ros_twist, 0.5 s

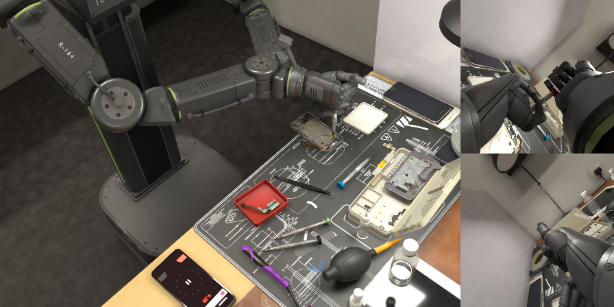R 566 209 159, 40 92 -5, 92 -40 0, 0, tips 46 84 65, 19 39 47, 4 38 45, -11 35 39, -24 37 53. L 550 152 85, 78 -62 0, -62 -78 0, 0, tips 15 -29 90, 16 -45 91, 6 -37 53, -9 -35 48, -18 -35 43. Base. Camera 937 -415 763, -53 39 -75, 69 72 -11

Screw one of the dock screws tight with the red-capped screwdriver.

right_twist: {linear: {x: 0.000, y: 0.000, z: 0.000}, angular: {x: 0.00, y: 0.00, z: 0.00}}
right_gripper: {position: 0.000}
right_thumb: {thumb_x: 0.000, thumb_y: 0.000, thumb_z: 0.000}
right_index: {index_x: 0.000, index_y: 0.000, index_z: 0.000}
right_middle: {middle_x: 0.000, middle_y: 0.000, middle_z: 0.000}
right_ring: {ring_x: 0.000, ring_y: 0.000, ring_z: 0.000}
right_little: {little_x: 0.000, little_y: 0.000, little_z: 0.000}
left_twist: {linear: {x: -0.004, y: -0.006, z: 0.000}, angular: {x: 0.01, y: -0.01, z: -0.64}}
left_gripper: {position: 0.000}
left_thumb: {thumb_x: 0.000, thumb_y: 0.000, thumb_z: 0.000}
left_index: {index_x: 0.000, index_y: 0.000, index_z: 0.000}
left_middle: {middle_x: 0.000, middle_y: -0.002, middle_z: 0.000}
left_ring: {ring_x: 0.001, ring_y: -0.002, ring_z: -0.001}
left_little: {little_x: 0.000, little_y: 0.000, little_z: 0.000}
cmd_vel: {linear: {x: 0.000, y: 0.000}, angular: {z: 0.000}}
